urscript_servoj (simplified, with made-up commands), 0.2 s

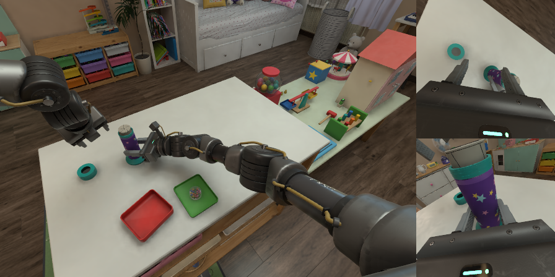R joints 57 -5 -78 38 -11 21 -130, 679 173 844, 36 90 -24, 93 -37 0, 49. L joints 108 27 -123 98 -61 -17 17, 646 255 957, 48 12 -87, 55 -81 19, 73. Torso joints 729. Camera 129 -16 1425, 67 -13 -73, -19 -98 0
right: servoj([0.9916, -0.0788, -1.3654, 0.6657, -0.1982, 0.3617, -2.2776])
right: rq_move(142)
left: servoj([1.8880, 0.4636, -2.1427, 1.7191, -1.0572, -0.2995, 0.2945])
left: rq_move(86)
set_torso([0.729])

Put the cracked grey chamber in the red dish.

right: servoj([0.9913, -0.0772, -1.3649, 0.6694, -0.1978, 0.3601, -2.2775])
right: rq_move(172)
left: servoj([1.9027, 0.4522, -2.1540, 1.7848, -1.0232, -0.4022, 0.1971])
